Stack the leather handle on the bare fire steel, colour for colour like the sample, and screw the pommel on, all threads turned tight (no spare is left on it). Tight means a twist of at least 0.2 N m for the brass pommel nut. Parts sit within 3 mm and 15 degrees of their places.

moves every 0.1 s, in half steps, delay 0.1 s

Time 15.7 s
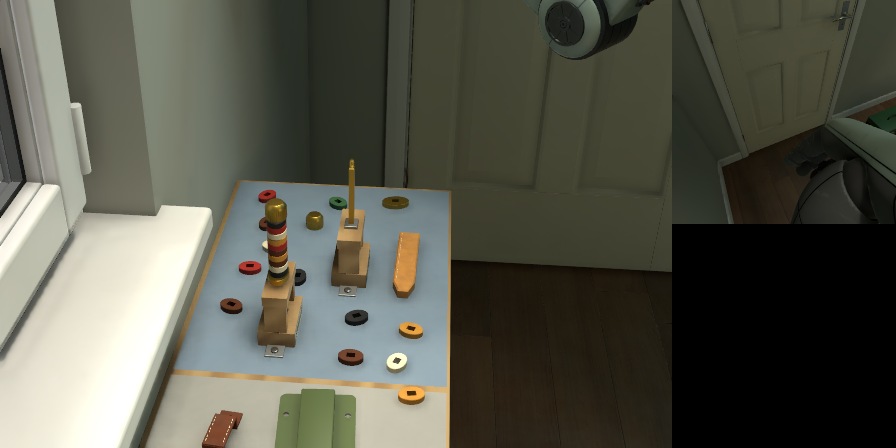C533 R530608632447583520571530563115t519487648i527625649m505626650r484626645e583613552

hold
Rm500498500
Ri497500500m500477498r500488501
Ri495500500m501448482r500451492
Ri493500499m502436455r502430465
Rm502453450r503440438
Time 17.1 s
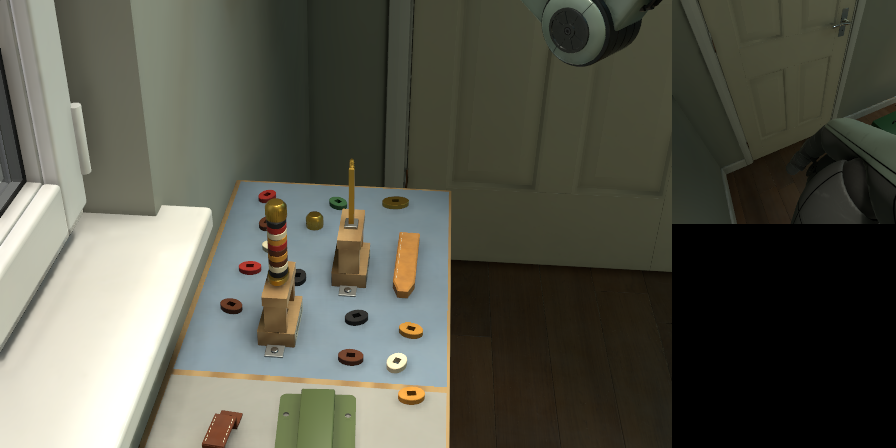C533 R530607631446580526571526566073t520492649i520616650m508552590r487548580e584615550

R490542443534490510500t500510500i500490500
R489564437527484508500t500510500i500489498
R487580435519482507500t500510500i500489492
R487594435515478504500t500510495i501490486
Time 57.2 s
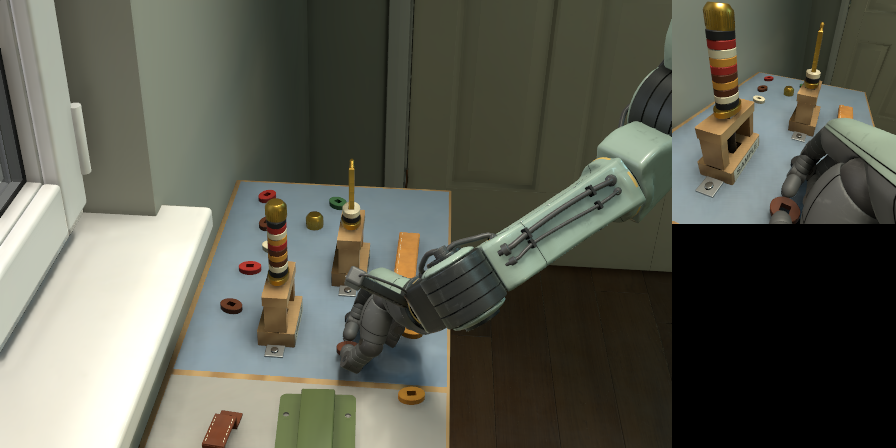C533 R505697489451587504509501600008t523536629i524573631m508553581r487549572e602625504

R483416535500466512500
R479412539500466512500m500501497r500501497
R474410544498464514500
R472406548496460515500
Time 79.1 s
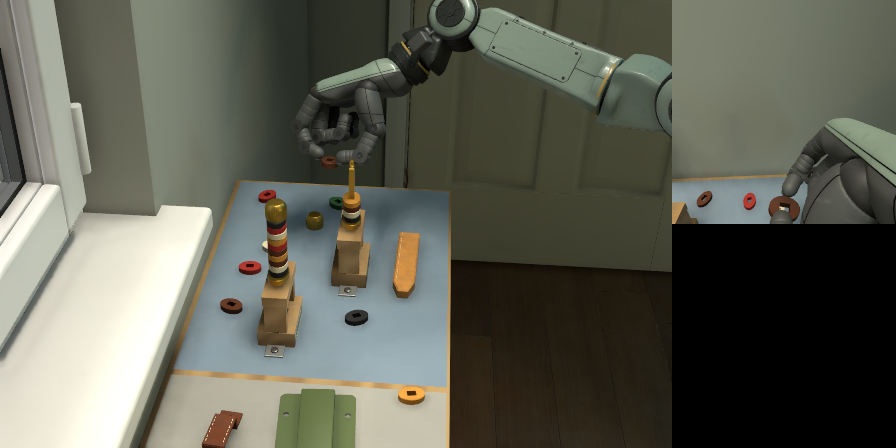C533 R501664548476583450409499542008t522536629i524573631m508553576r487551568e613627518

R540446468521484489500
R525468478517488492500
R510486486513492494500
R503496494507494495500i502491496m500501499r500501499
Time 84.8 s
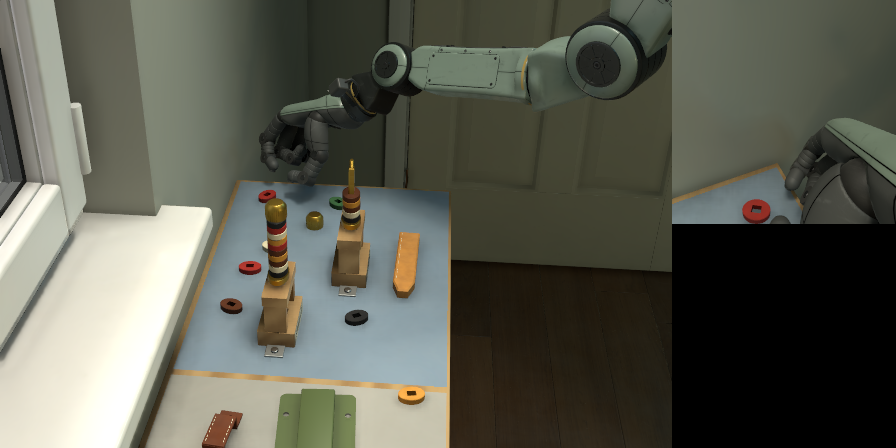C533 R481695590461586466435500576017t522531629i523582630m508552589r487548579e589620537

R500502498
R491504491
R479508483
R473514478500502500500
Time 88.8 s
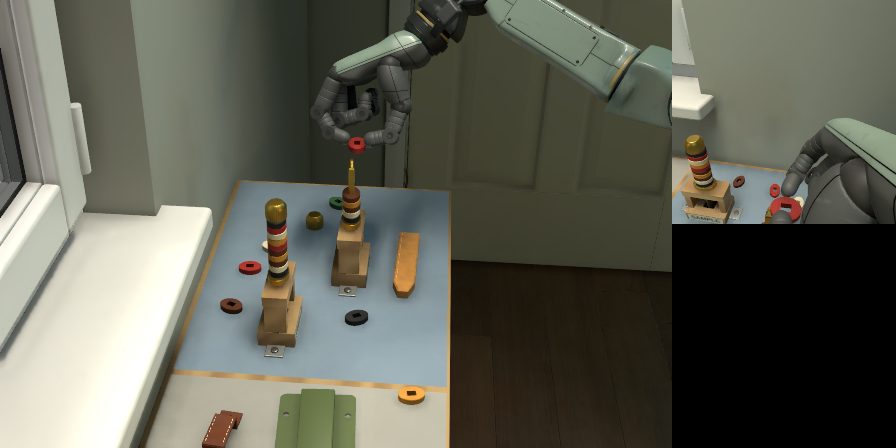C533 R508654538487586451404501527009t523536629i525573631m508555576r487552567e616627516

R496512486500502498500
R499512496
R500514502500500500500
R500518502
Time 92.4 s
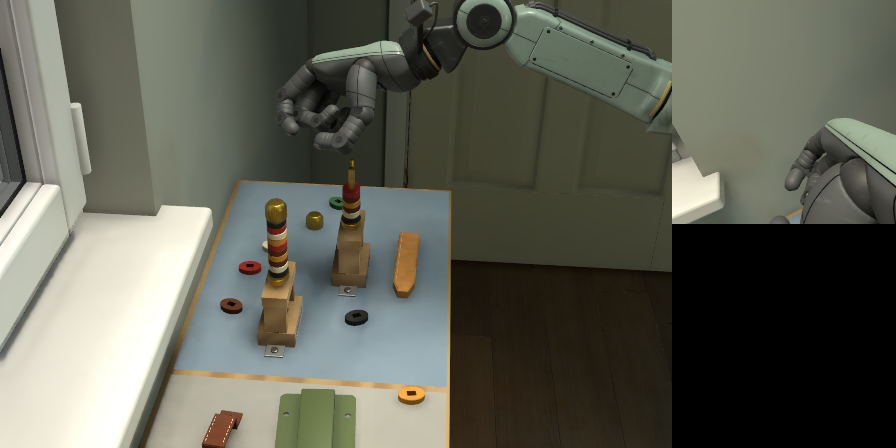C533 R492641514449568447428500570017t522531629i523582631m508552589r487548580e627626513

R494520428498518502500
R509532432500518500500
R522540436502518498500
R532548441503518495500
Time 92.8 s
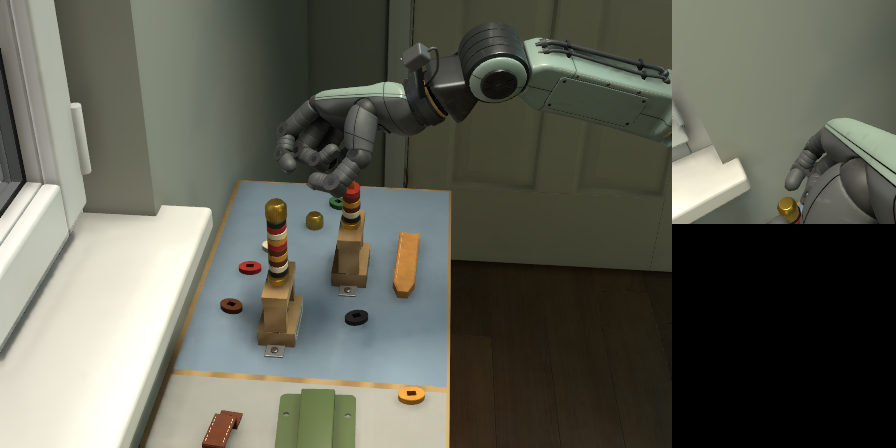C533 R492646499442568455439500579017t522531629i523582631m508552589r487548580e629626516

R545556445503518494500
R553562448503520492500
R558566452505520491500
R564572453505520489500
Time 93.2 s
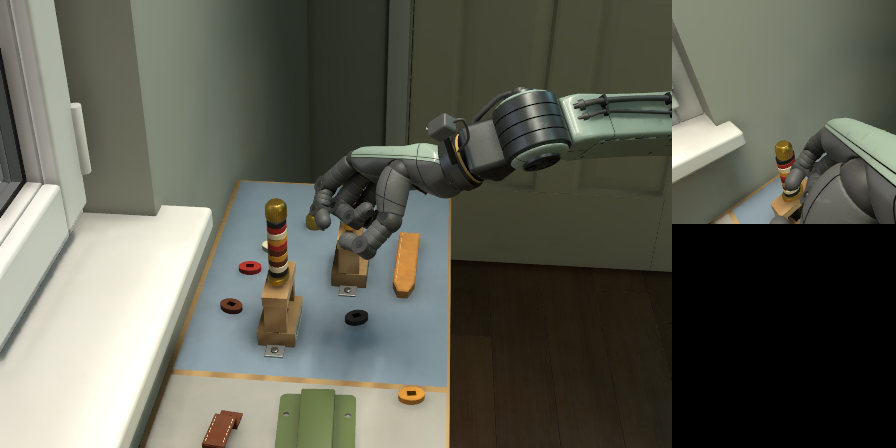C533 R502659487439572466452500587017t522531629i523582631m508552589r487548580e630626521

R569578456504520487500
R573582456504522485500
R575584457504524483500
R573584462503524481500
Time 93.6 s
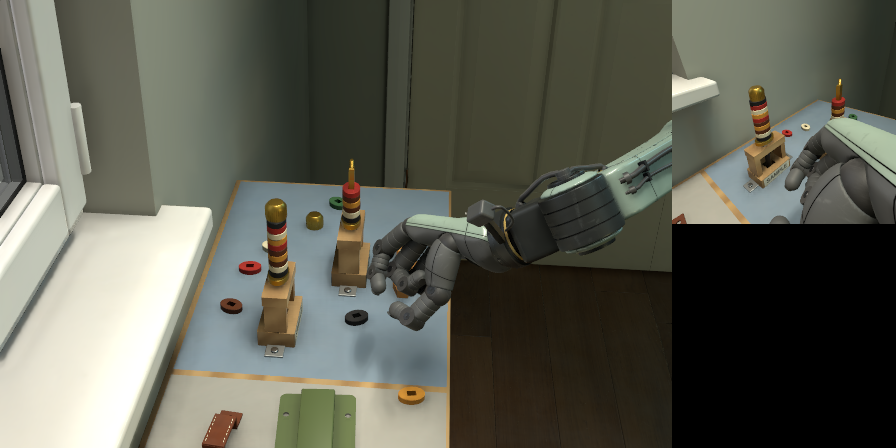C533 R518676478441578479467500594017t522531629i523582631m508552589r487548580e626626523

R562576467503524481500
R549564475503524479500
R530548484502520482500
R513530490500516486500
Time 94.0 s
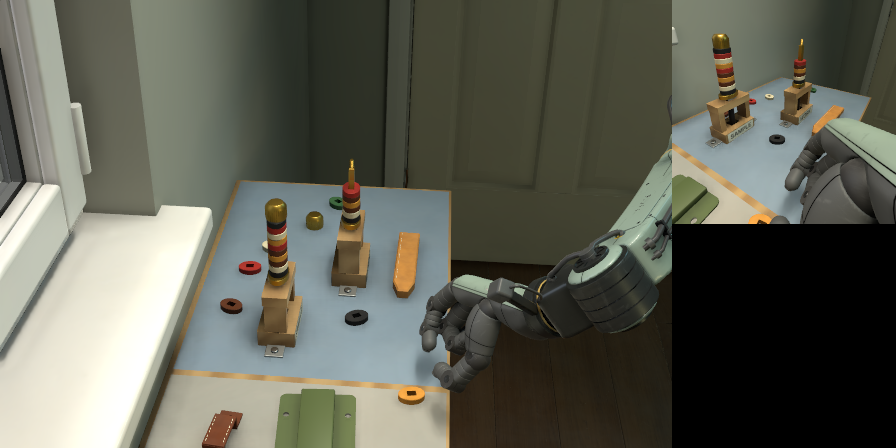C533 R531692472447584492484500599017t522531629i523582631m508552589r487548580e618627516

R503516495501510490500
hold
R500502502499500496500
hold
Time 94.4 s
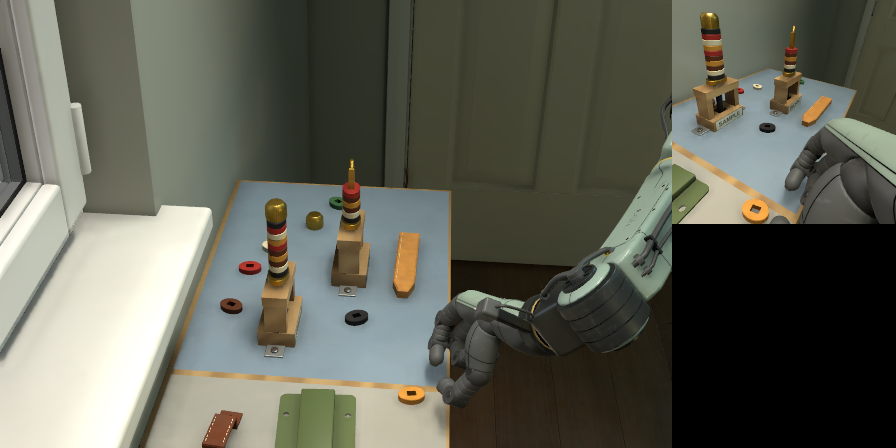C533 R532695471451587495490500600017t522531629i523582631m508552589r487548580e615627512

R500500500
R492502499
R477506497
R467512496500502500500
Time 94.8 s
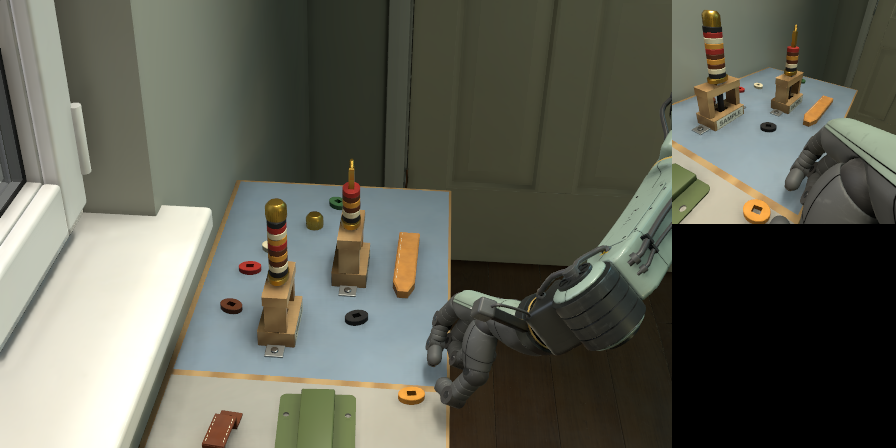C533 R531695471452588495490500599017t522531629i523582631m508552589r487548580e615627511

R461520497500504500500t500501500i500499500
R469524498t500504500i501496500
R486520498t500505500i501494500
R498512498i501494500
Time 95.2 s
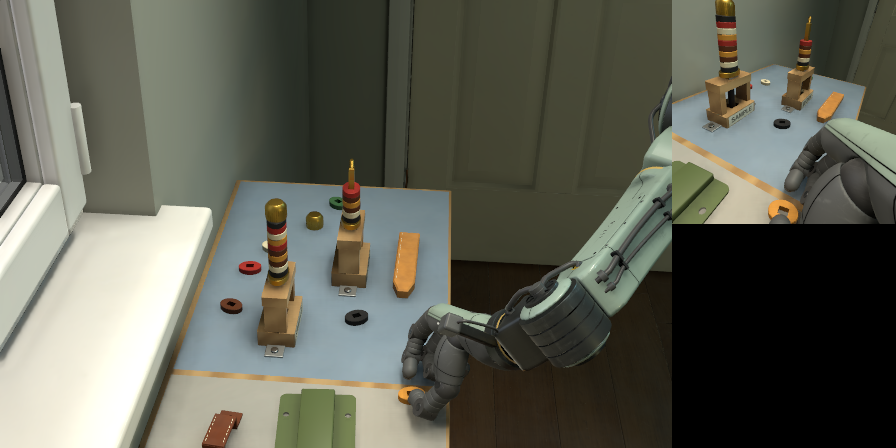C533 R524700471452588496492500600014t523533629i523579631m508552589r487548580e610626506

R500504500i501494500
Rt500501500i501494500
Rt500502500i501494500
Rt500500499i500498499
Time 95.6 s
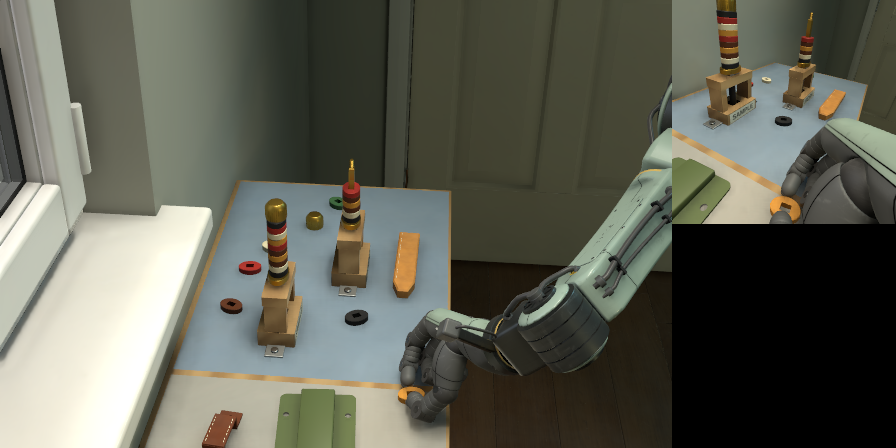C533 R523701471452588496492500600008t522535629i524573632m508552589r487548580e609626505

Rt500504497i500496497m500500498r500500498
Rt501507496i501494495m500500496r500500496
Ri501493496
Rt501508497i502490496m500500496r500500496
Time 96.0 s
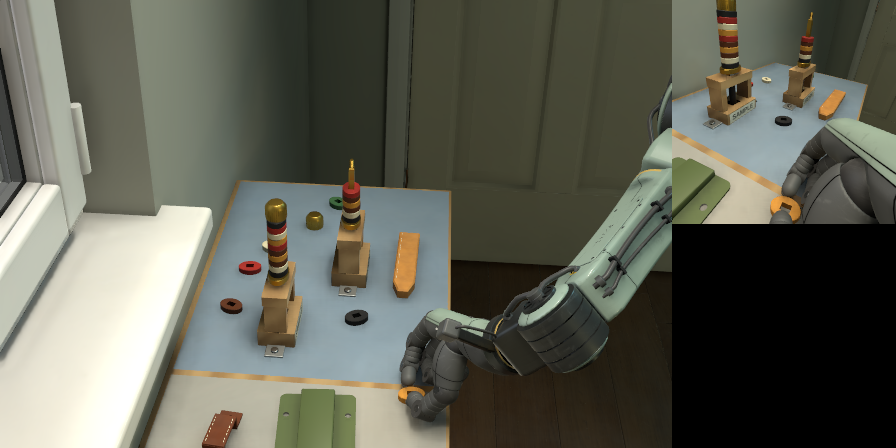C533 R523701471452588496492500600008t523536629i524573631m508552586r487548577e609626505

R498490502498498502500t500508497m500500496r500500497
R492474503499492504500m500500496r500500497
R479456509499482508500m500500496r500501497
R464438517498472514500
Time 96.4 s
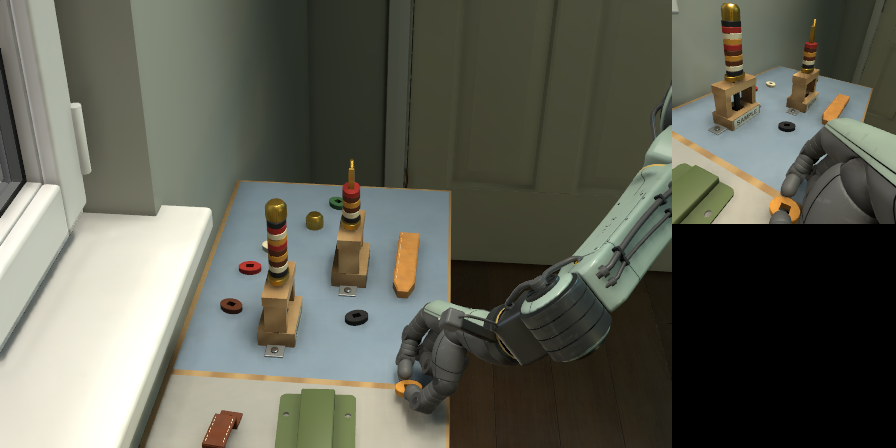C533 R522697471450586493487501599008t523536629i524572631m508552582r487549573e611626507

R453422523496466517500t500509496m500500496r500501497
R443412526494462517500
R438408531494462517500m500501497r500501497
R438410533492464517500
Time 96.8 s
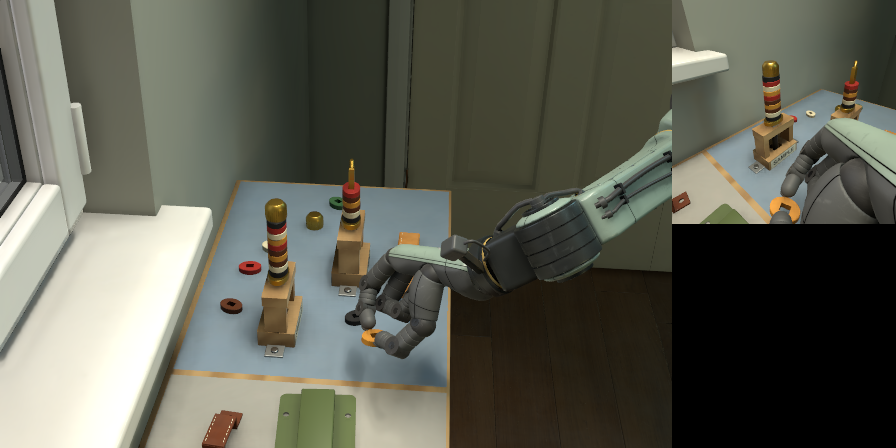C533 R511679475445580476461501592008t522536629i524572632m508552577r487550570e620627517

R442416534492466517500
R448424535492468515500m500501499r500501499
R455430537492470513500
R463442539493474511500
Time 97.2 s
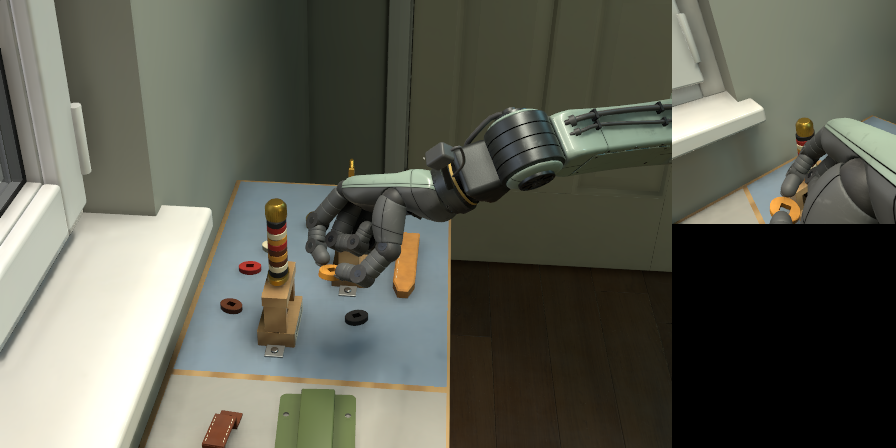C533 R499661482446573457439501579008t522536629i524572632m508554576r487551568e628626520

R471454540495478509500
R475460542495480507500
R480464543495480505500
R489472550497480505500
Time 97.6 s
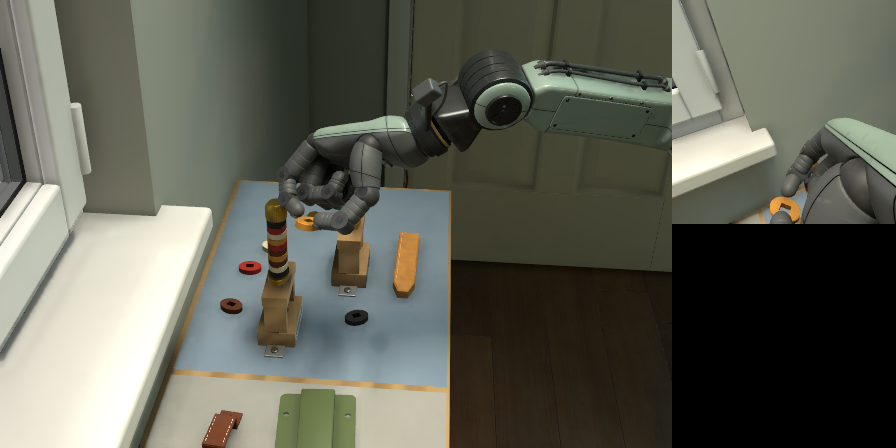C533 R493651490451568445426501567008t522536629i524572632m508554575r487551567e629626517

R497482555499480504500
R502484556498480502500
R506490562500478500500
R514500571504478497500
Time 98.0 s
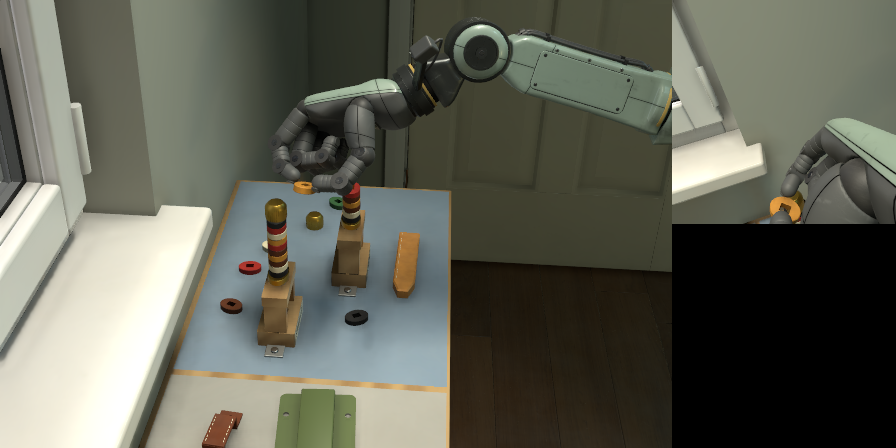C533 R492647502459566437416501555008t522536629i524572632m508554575r487551567e627626514

R520506574506478497500
R525508581510474497500
R530514589515470494500
R533518592519466493500
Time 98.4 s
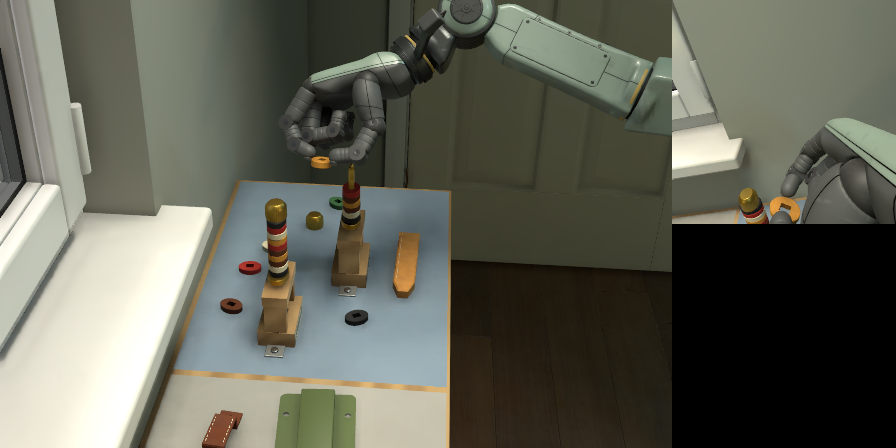C533 R498648520473570434407500538008t522536629i524572632m508554575r487551567e621627513

R535520592523462493500
R531520580525462492500
R524516559525466494500
R517510534522472497500
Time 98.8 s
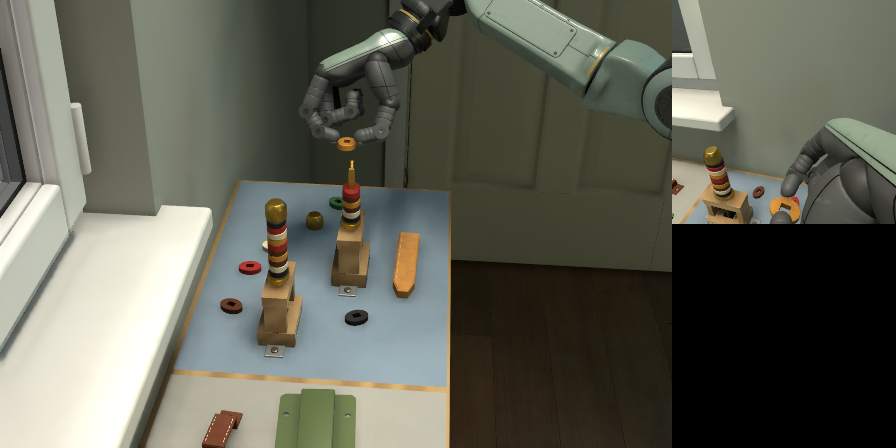C533 R506653538493581442401499512008t522536629i524572632m508554575r487551567e609626521

R508506513516480498500
R503504504512488498500
hold
hold
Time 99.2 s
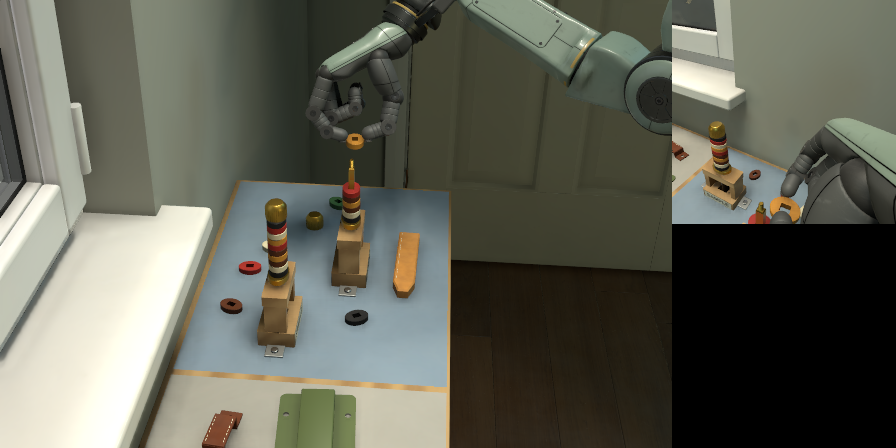C533 R508654542500587451400500498008t522536629i524572632m508554575r487551567e605626524

R499500490500502498500
R498500482t502509496i501491495
R494502475501504496500
R494502471501508496500
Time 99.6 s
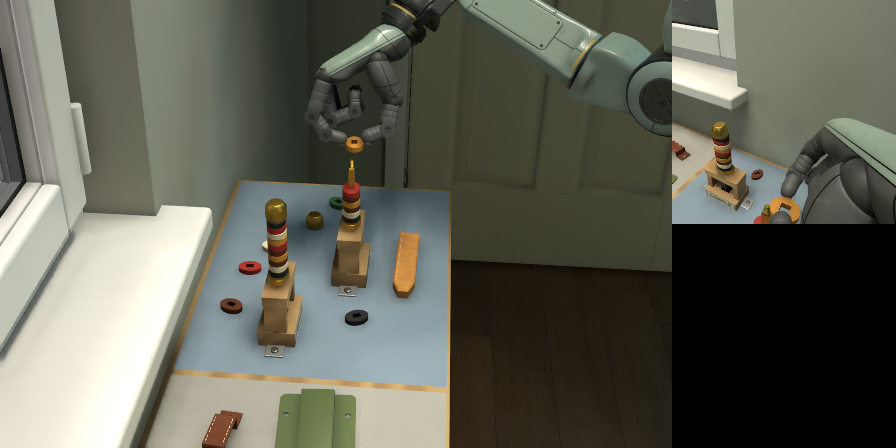C533 R508654540501587451400501499009t523536629i524572631m508554575r487551567e605626524

R497504476501506496500
R498506486
R499510494
R500512498
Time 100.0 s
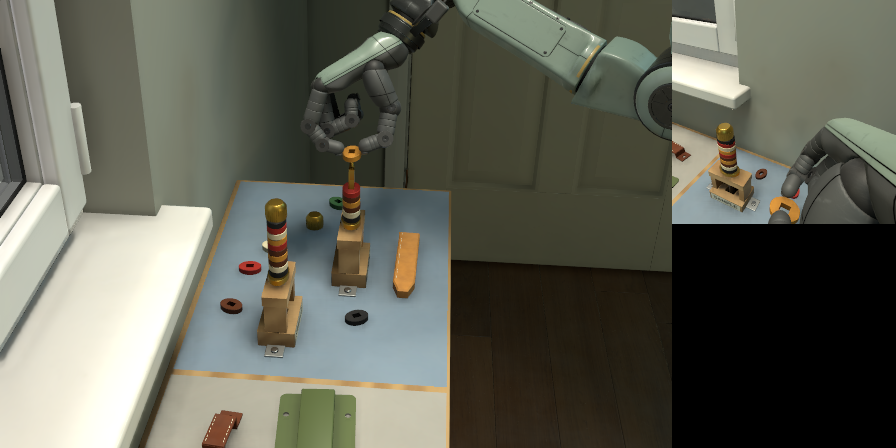C533 R507656535502588452400504503009t523535629i524572631m508554575r487551567e607626521

R500514500
R500518500
R500524500
R500526500
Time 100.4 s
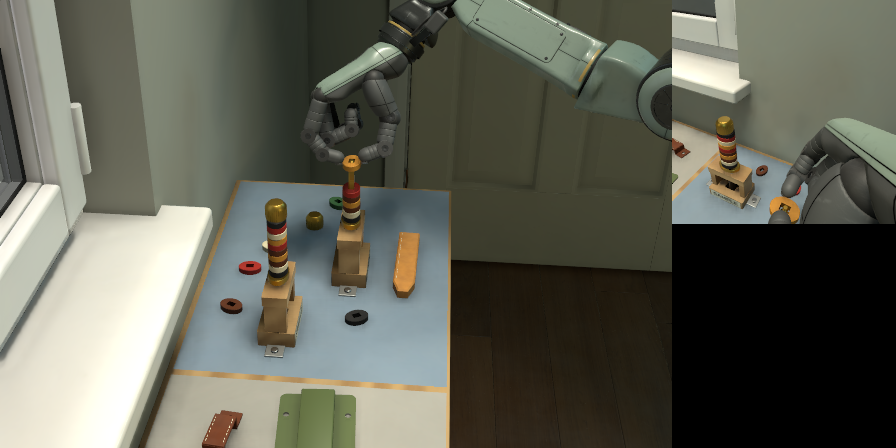C533 R507659535502588452400504503009t523535629i524572631m508554575r487551567e607626521

R500530500
R500532500
R500522500
R500512500t500507497i501493497
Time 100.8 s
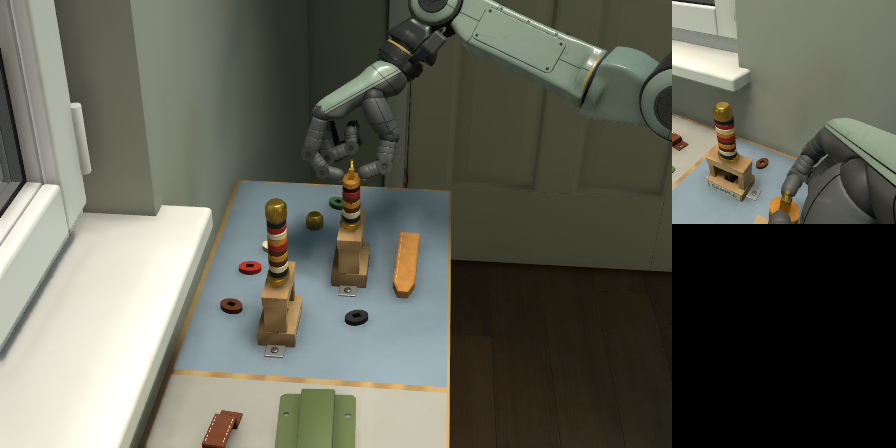C533 R507666535502588452400504503009t523535629i524572631m508554575r487551567e608626520

Rt500502499i500498499
Rt500499500i500501500
hold
R500502500t500498500i500501500
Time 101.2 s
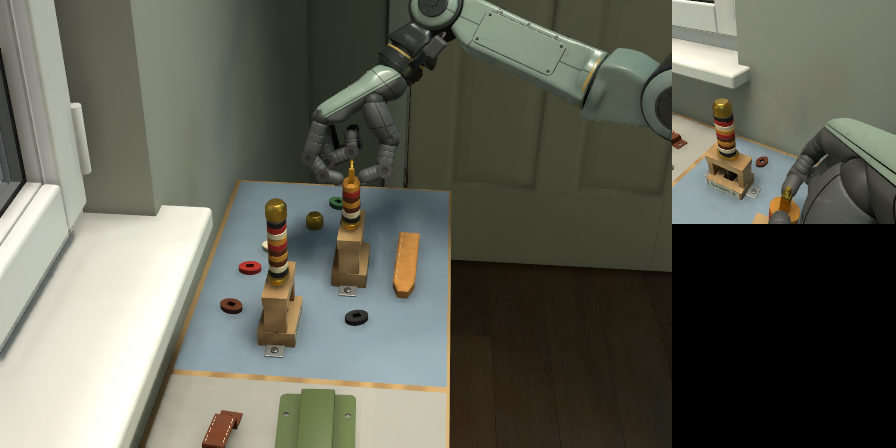C533 R507667535502588452400503503009t523535629i524573631m508554575r487551567e609626520

Rt500497500i500505500m500499504r500499503
Rt499497499i499507499m500498508r500497507
Rt499499499i499505499m500499510r500497508
Rt499501500m500499508r500498507
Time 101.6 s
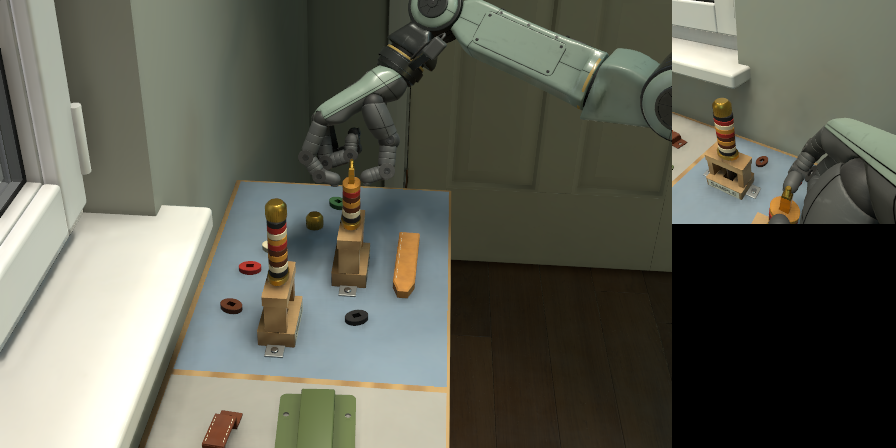C533 R507667535502588452400503503014t523532629i523578631m508552581r487549572e609626520

Rm500500506r500500505
Rt500501500r500500504
hold
Rm500500501
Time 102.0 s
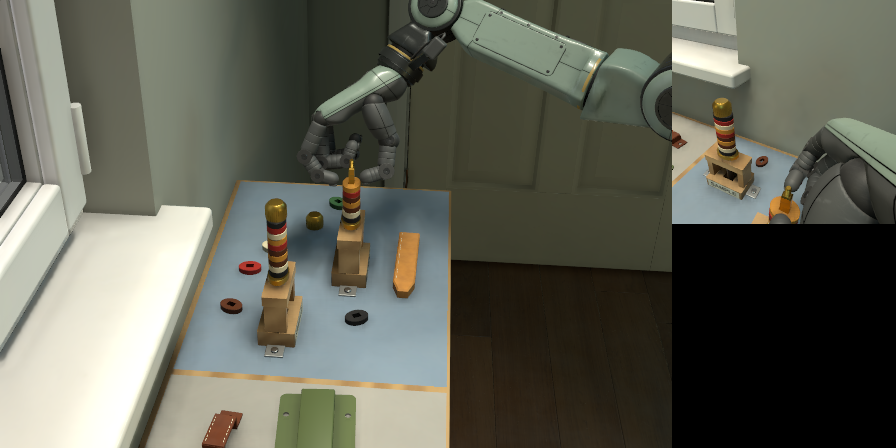C533 R507667535502588452400503503014t522533629i523579630m508552589r487548579e609626520

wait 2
R498498514500494500500t500498500i500502500
R494500531498486502500
R484512543498472502500t500498500i500502500
R474526546500460500500
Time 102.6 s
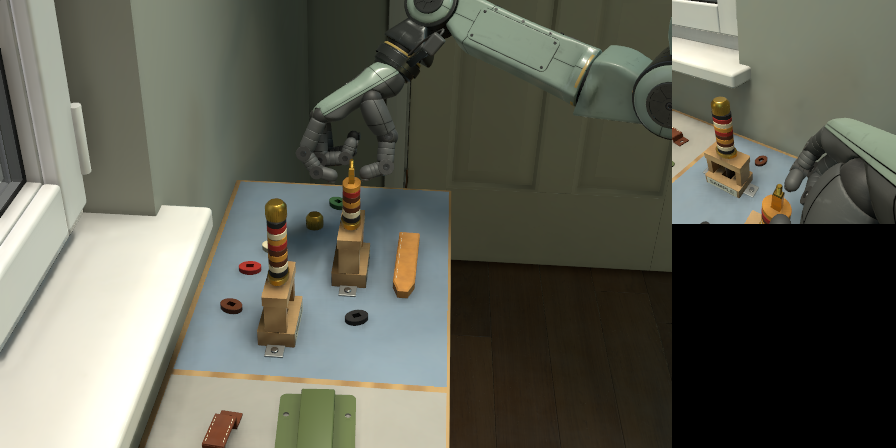C533 R506667538503588452400503498015t522532629i523581630m508552589r487548580e605626523

R463534541506454503500
R459542536513454506500
R453546529521454509500
R448550521526454515500
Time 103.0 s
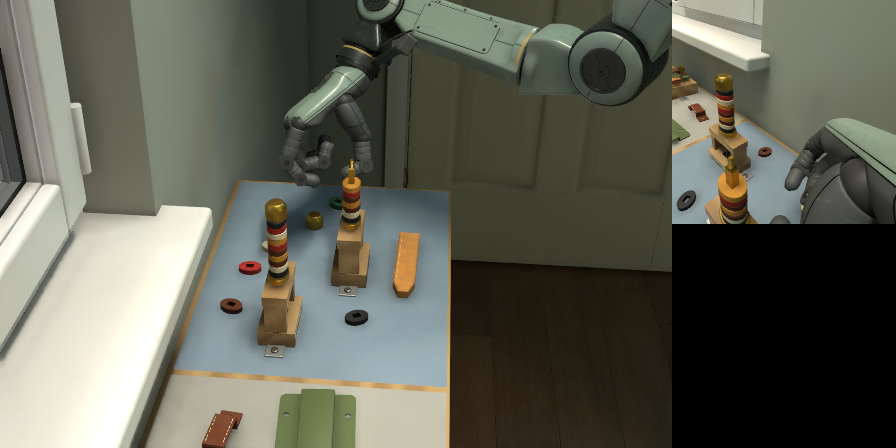C533 R500675548516590459406501465016t522531629i523582630m508552589r487548580e587620536

R444552516529456520500
R441552514532460524500
R449546511530466524500
R458536506523472523500
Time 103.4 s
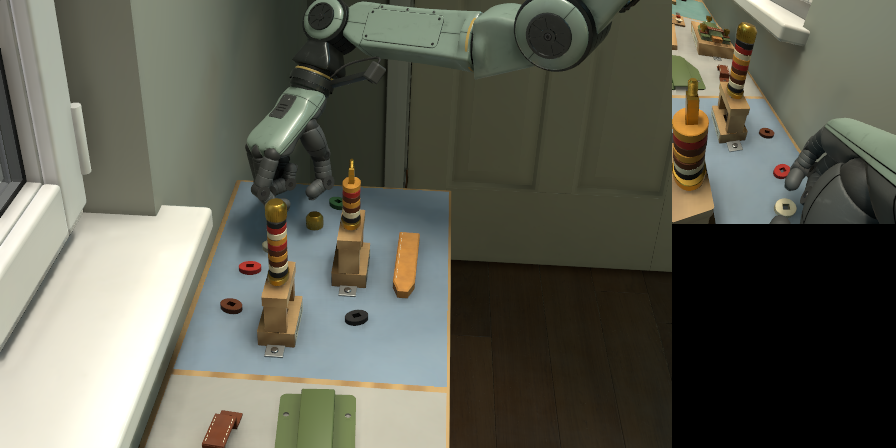C533 R487686553514598484423500436016t522531629i523582630m508552589r487548580e571612542

R472526502517480518500
R484518500512488513500
R494512499507494509500
hold
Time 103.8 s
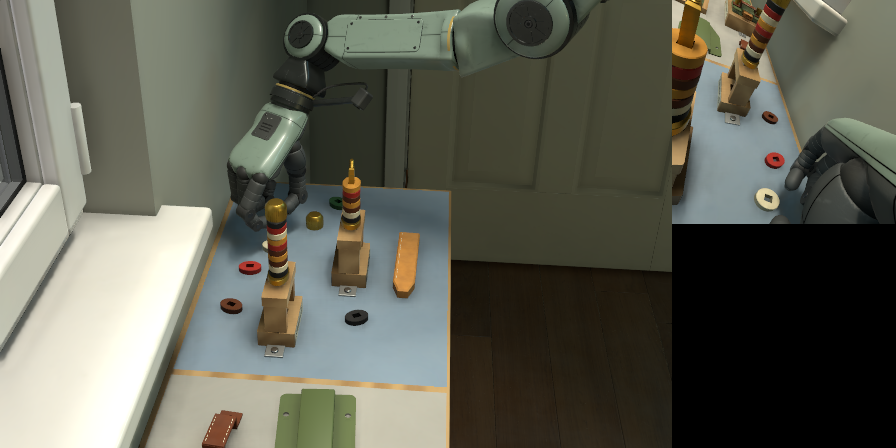C533 R480693554502600498435500424017t522531629i523582630m508552589r487548580e566609543

R500500500
R500500500500500500500
hold
hold
R499504494
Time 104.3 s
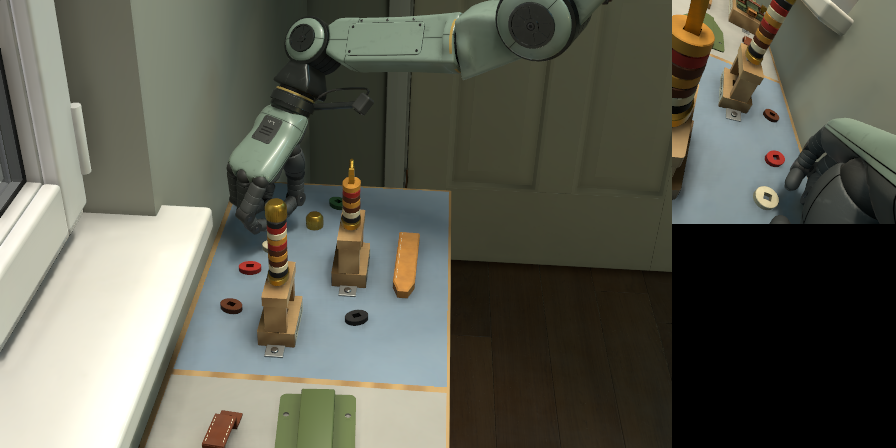C533 R479694554500600500436500423017t522531629i523582630m508552589r487548580e567609542

R498510484500498500500
R497522478500496500500
R495530478500496500500
R496530486500496500500t500504500i500496500
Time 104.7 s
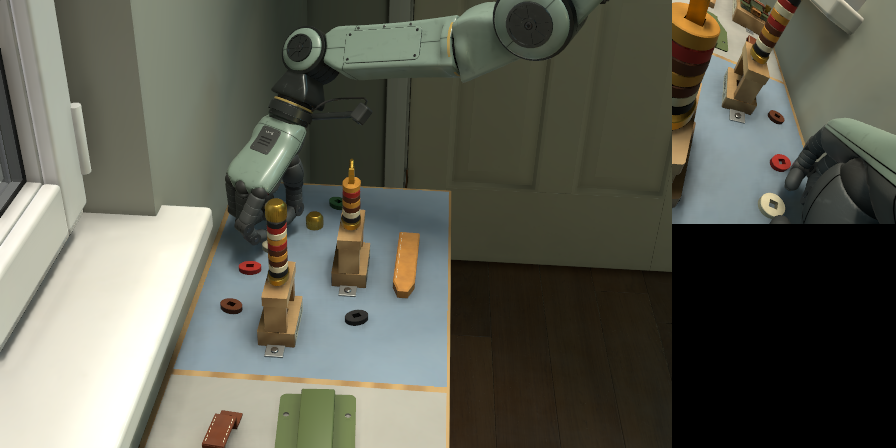C533 R479697551500600500437500422016t522531629i523582630m508552589r487548580e565609542

R499522494t500505500i501495500
R502512498i501495500
R500504500i501495500
Ri500495500
